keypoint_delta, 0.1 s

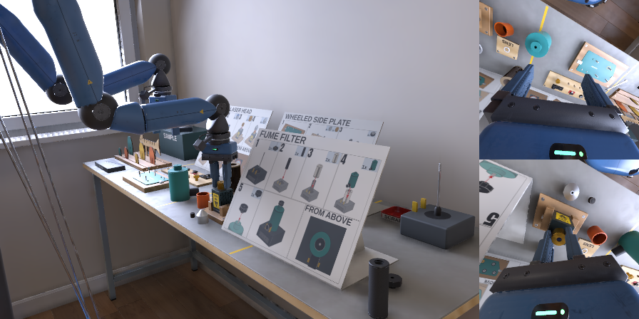R -72 344 1188, 0 100 0, -92 0 39, 26. L -268 217 1439, 0 100 0, -76 0 65, 94. Base. Camera 1208, -1 23 97, 100 5 0

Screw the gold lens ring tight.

R500500500481500490520500510 L500500500 B500500500
